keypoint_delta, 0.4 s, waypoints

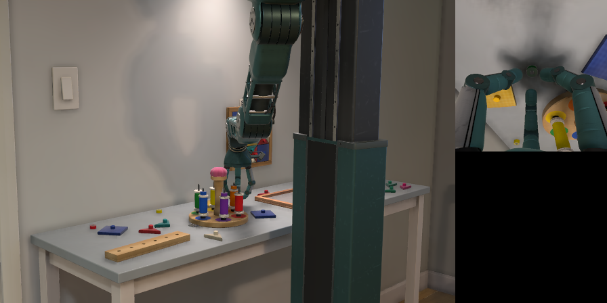R 35 435 1978, 0 100 -1, -3 -1 -100, 30, tips 0 -23 152, 20 12 152, -20 12 153. Base. Camera 481, 0 15 99, 100 -1 0

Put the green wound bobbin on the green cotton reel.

R500529498501500507501501498t500501500i499499500m501499500 B500500500
